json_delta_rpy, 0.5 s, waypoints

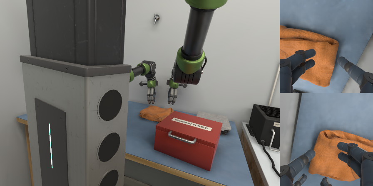R 636 87 85, -12 4 -99, -79 -61 7, 44, tips 0 -31 146, 12 30 147, -12 30 146. L 605 201 65, -8 -20 -98, 95 28 -14, 44, tips 0 31 145, 12 -29 147, -12 -30 146. Base. Camera -344 -345 397, 80 55 -25, 58 -81 7

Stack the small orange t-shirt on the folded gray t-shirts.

{"right": {"position": {"x": 1.9, "y": 0.3, "z": -62.1}, "rotation": {"roll": -1.3, "pitch": 1.4, "yaw": -0.5}, "thumb": {"thumb_x": 0.0, "thumb_y": -0.3, "thumb_z": 0.0}, "index": {"index_x": 0.0, "index_y": 0.0, "index_z": 0.3}, "middle": {"middle_x": 0.0, "middle_y": 0.1, "middle_z": -0.1}}, "left": {"position": {"x": 0.7, "y": -0.5, "z": -43.0}, "rotation": {"roll": -0.1, "pitch": 0.6, "yaw": 0.0}, "thumb": {"thumb_x": 0.0, "thumb_y": 0.5, "thumb_z": -0.2}, "index": {"index_x": 0.0, "index_y": -0.3, "index_z": 0.7}, "middle": {"middle_x": 0.0, "middle_y": -0.3, "middle_z": 0.7}}, "base": {"forward": 0.0, "left": -0.2, "turn_left": 0.0}}
